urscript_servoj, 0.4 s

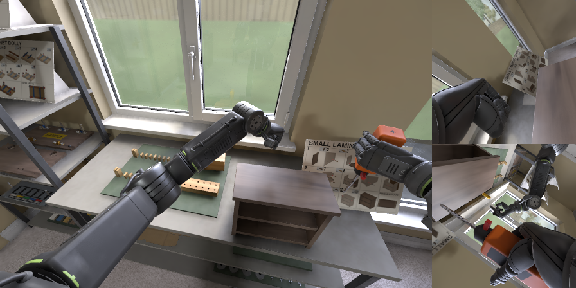R joints 79 85 -79 132 24 -27 -18, 536 -270 1208, 95 -25 -19, 24 97 -4, 38, tips 5 3 106, 17 61 109, 3 45 101, -10 45 98, -27 63 93. L joints 66 3 -49 65 49 -62 0, 658 -79 1085, 14 -14 -98, -69 70 -20, 0, tips 18 -37 67, 14 -40 104, 5 -37 62, -8 -34 56, -19 -32 50. Torso joints 800. Base. Head 12 38. Camera 138 14 1483, 77 17 -62, 21 -98 0
servoj([1.3756, 1.4798, -1.3702, 2.3121, 0.4202, -0.4651, -0.3166]) # right
rq_move(135) # right
set_thumb([0.005, 0.003, 0.106]) # right
set_index([0.017, 0.061, 0.109]) # right
set_middle([0.003, 0.045, 0.101]) # right
set_ring([-0.010, 0.045, 0.098]) # right
set_little([-0.027, 0.063, 0.093]) # right
servoj([1.1544, 0.0591, -0.8547, 1.1386, 0.8604, -1.0882, -0.0053]) # left
rq_move(255) # left
set_thumb([0.018, -0.037, 0.067]) # left
set_index([0.014, -0.040, 0.104]) # left
set_middle([0.005, -0.037, 0.062]) # left
set_ring([-0.008, -0.034, 0.056]) # left
set_little([-0.019, -0.032, 0.050]) # left
set_torso([0.800])
set_base([0.000, 0.000, 0.0000])
set_head([0.2094, 0.6634])

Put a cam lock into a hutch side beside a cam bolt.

servoj([1.3775, 1.4808, -1.3701, 2.3126, 0.4279, -0.4662, -0.3212]) # right
rq_move(182) # right
set_thumb([0.003, 0.021, 0.107]) # right
set_index([0.016, 0.042, 0.106]) # right
set_middle([0.004, 0.034, 0.094]) # right
set_ring([-0.009, 0.035, 0.093]) # right
set_little([-0.027, 0.062, 0.093]) # right
set_base([0.036, 0.113, -0.0017])
